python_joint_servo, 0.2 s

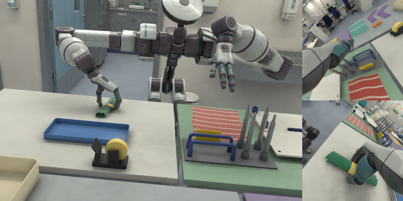R joints 116 94 -85 123 117 -61 -54, 509 -387 840, 0 0 -100, 25 97 0, 60, tips 21 18 153, 29 98 155, 6 99 154. L joints 123 37 -60 109 61 -103 61, 760 94 1079, 0 0 -100, -100 -2 0, 35, tips 72 -128 92, 38 -177 119, 6 -189 125. Torso joints 290. Base. Camera 1891 -270 1459, -92 7 -39, 4 100 8
right.servo_j([2.020, 1.636, -1.486, 2.152, 2.049, -1.069, -0.950])
right.gripper.move(0.060)
right.move_thumb(0.021, 0.018, 0.153)
right.move_index(0.029, 0.098, 0.155)
right.move_middle(0.006, 0.099, 0.154)
left.servo_j([2.146, 0.648, -1.051, 1.901, 1.070, -1.795, 1.071])
left.gripper.move(0.035)
left.move_thumb(0.072, -0.128, 0.092)
left.move_index(0.038, -0.177, 0.119)
left.move_middle(0.006, -0.189, 0.125)
torso.move(0.290)
base.move(0.000, 0.000, 0.000)

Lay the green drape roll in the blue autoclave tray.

right.servo_j([2.017, 1.635, -1.490, 2.152, 2.046, -1.065, -0.951])
right.gripper.move(0.057)
right.move_thumb(0.021, 0.020, 0.153)
right.move_index(0.030, 0.096, 0.155)
right.move_middle(0.006, 0.096, 0.154)
left.servo_j([2.146, 0.647, -1.051, 1.900, 1.070, -1.795, 1.071])
left.gripper.move(0.034)
left.move_thumb(0.073, -0.128, 0.091)
left.move_middle(0.006, -0.189, 0.126)
